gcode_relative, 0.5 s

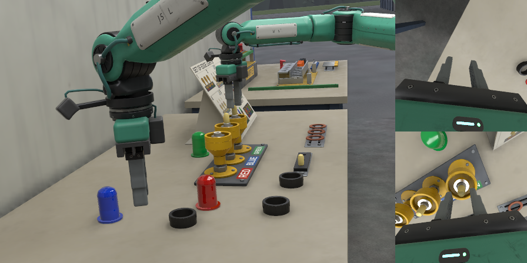R 634 -414 162, 0 1 -100, -32 -95 -1, 34. L 603 405 182, 0 1 -100, 36 -93 -1, 34. Base. Camera 297 1076 442, 29 -93 -23, -96 -28 -8

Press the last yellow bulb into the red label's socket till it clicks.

T1 G91 G1 X-62.7 Y47.3 Z16.7 A0.0 B-0.1 C2.0 S34.2
